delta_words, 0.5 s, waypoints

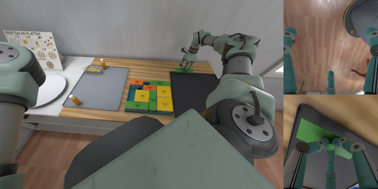R 355 513 627, 0 100 0, 100 0 -8, 10, tips 0 -13 146, 11 6 146, -12 7 146. L -469 315 -37, 0 100 0, 85 0 52, 142, tips 0 82 147, 71 -41 147, -71 -41 147. Base. Head -31 54. Camera 589, 0 81 58, 100 0 0

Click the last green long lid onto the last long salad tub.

R left 130 up 70 near 2 tipnear 1 cw 1 open 1t500521488i475486481m526484481 L left 1 tipaway 0 B500500500
